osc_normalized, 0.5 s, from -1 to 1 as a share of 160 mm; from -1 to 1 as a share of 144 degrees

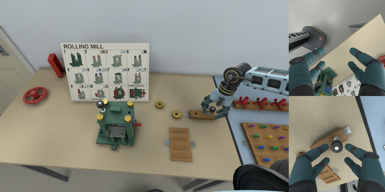R 380 -420 926, -6 7 -100, -77 -64 0, 36, tips 19 -26 131, 19 26 131, -19 26 131, -19 -26 131. L 335 398 1128, -1 -1 -100, 87 50 -1, 56, tips 19 36 131, 19 -36 131, -19 -36 131, -19 36 131. Base. Camera 125 -21 1486, 60 -17 -78, -28 -96 0

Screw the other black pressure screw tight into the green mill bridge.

[0.000, 0.000, 0.000, 0.000, 0.000, 0.000, 0.92, 0.000, 0.104, -0.035, 0.000, -0.147, -0.059, 0.000, -0.145, -0.051, 0.000, 0.143, -0.051, 0.000, 0.000, 0.000, 0.000, 0.000, 0.000, -0.01, 0.000, 0.000, 0.000, 0.000, 0.000, 0.000, 0.000, 0.000, 0.000, 0.000, 0.000, 0.000, 0.000, 0.000, 0.000]
